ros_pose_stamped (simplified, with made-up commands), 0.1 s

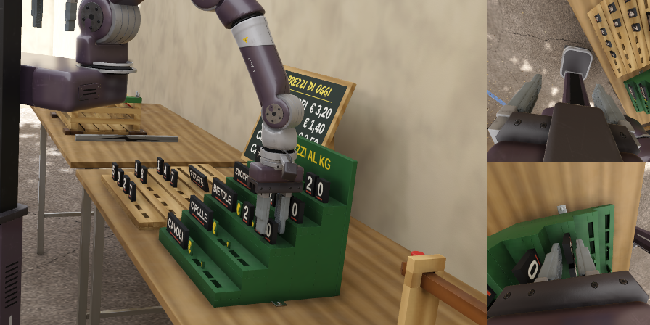R -3 -617 141, 0 0 -100, -70 72 0, 28. L 317 146 455, 0 0 -100, 0 -100 0, 94. Base. Camera -1201 -1001 545, 91 34 -22, 37 -92 9
right_pose: {position: {x: -0.0030, y: -0.6173, z: 0.1406}, orientation: {x: 0.377, y: -0.926, z: 0.002, w: 0.000}}
right_gripper: {position: 0.0277}
left_pose: {position: {x: 0.3166, y: 0.1457, z: 0.4546}, orientation: {x: -1.000, y: 0.000, z: 0.000, w: 0.001}}
left_gripper: {position: 0.0940}
base: {forward: 0.0000, left: 0.0000, turn_left: 0.000}

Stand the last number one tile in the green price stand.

right_pose: {position: {x: -0.0032, y: -0.6172, z: 0.1461}, orientation: {x: 0.377, y: -0.926, z: 0.002, w: 0.000}}
left_pose: {position: {x: 0.3166, y: 0.1456, z: 0.4546}, orientation: {x: -1.000, y: 0.000, z: 0.001, w: 0.000}}
base: {forward: 0.0001, left: 0.0001, turn_left: 0.000}
